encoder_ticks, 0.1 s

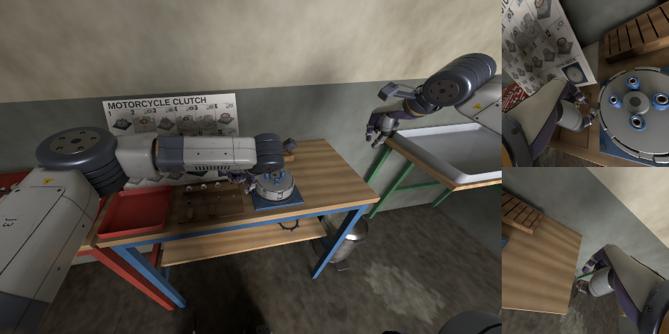R joints 133 82 -114 107 -101 76 -144, 515 -456 1023, 0 0 -100, 98 -21 0, 10, tips 15 29 124, 15 64 125, 6 44 74, -10 40 66, -21 39 60. L joints 95 2 -97 92 62 -100 116, 530 -70 887, 0 0 -100, -89 -46 0, 11, tips 15 -28 124, 16 -65 125, 6 -44 74, -10 -41 66, -21 -39 59. Torso joints 588. Base. Camera 133 -15 1308, 75 -13 -65, -18 -98 0
3559,2984,750,3260,898,2910,412,10,15,29,124,15,64,125,6,44,74,-10,40,66,-21,39,60,3134,2065,945,3095,2757,910,3371,11,15,-28,124,16,-65,125,6,-44,74,-10,-41,66,-21,-39,59,588,0,0,2048

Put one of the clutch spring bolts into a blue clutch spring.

3559,2984,750,3261,898,2910,413,9,15,29,124,15,64,125,6,44,74,-10,40,66,-21,39,60,3122,2049,945,3071,2762,883,3415,11,15,-28,124,15,-65,125,6,-43,74,-10,-41,66,-21,-39,60,588,0,0,2048
